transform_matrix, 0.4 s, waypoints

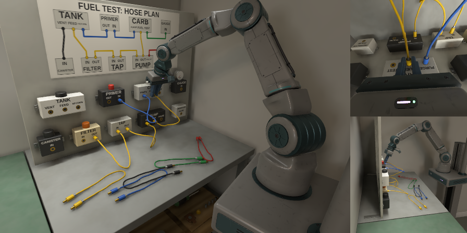R 692 -99 232, 39 -7 -92, 18 98 0, 15. Camera 2 610 509, 57 -73 -37, -78 -63 4
matrix: -0.902 0.179 0.393 0.692 0.163 0.984 -0.073 -0.099 -0.400 -0.002 -0.917 0.232; gripper: 0.015

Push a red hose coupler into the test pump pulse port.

matrix: -0.902 0.180 0.391 0.687 0.164 0.984 -0.074 -0.098 -0.398 -0.002 -0.917 0.238; gripper: 0.028
